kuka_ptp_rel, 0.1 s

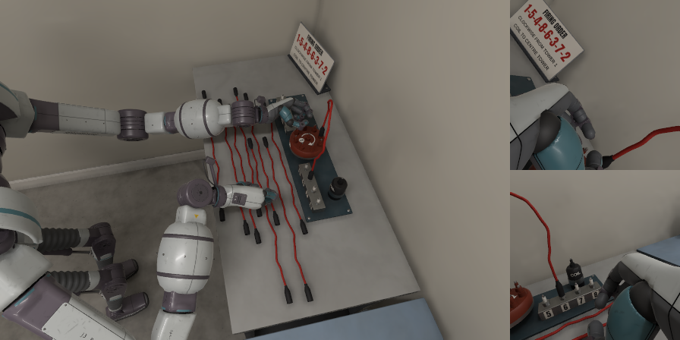R joints 60 50 -43 127 4 -84 119, 740 -227 922, 61 32 -73, 58 -81 13, 9, tips 24 37 133, 26 79 135, 9 54 93. L joints 74 9 -37 74 1 -39 119, 1024 -63 943, 58 -77 -25, -77 -63 14, 9, tips 24 -37 133, 26 -79 136, 9 -54 93. Torso joints 416. Base. Camera 491 -655 1835, 24 47 -85, 89 -46 0

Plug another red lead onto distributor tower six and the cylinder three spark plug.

R: PTP_REL {A1 1.34, A2 0.20, A3 -1.34, A4 0.53, A5 1.49, A6 -1.99, A7 -3.74}
R: GRIP(8.8)
L: PTP_REL {A1 0.49, A2 4.32, A3 -2.02, A4 3.62, A5 4.11, A6 -2.32, A7 -3.40}
L: GRIP(9.3)
SET_torso({t1 0.9})
